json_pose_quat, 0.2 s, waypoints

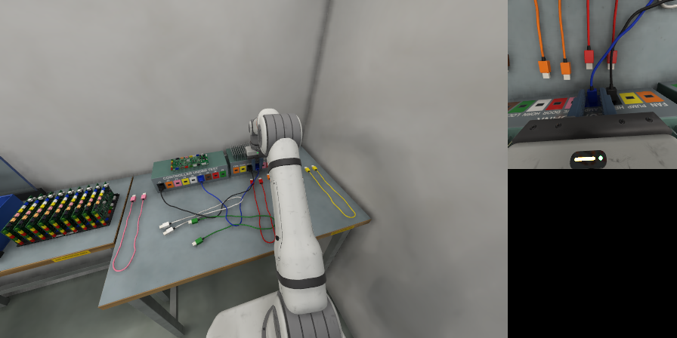R 704 -109 50, 0 0 -100, 3 100 0, 27. Base. Camera 5 125 644, 74 -23 -64, -30 -96 0
{"arm": {"position": [0.704, -0.109, 0.050], "rotation": [0.001, -0.015, -1.000, 0.002], "gripper": 0.027}, "base": [0.000, 0.000, 0.000]}

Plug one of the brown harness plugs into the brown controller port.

{"arm": {"position": [0.702, -0.113, 0.071], "rotation": [0.001, -0.022, -1.000, 0.002], "gripper": 0.032}}
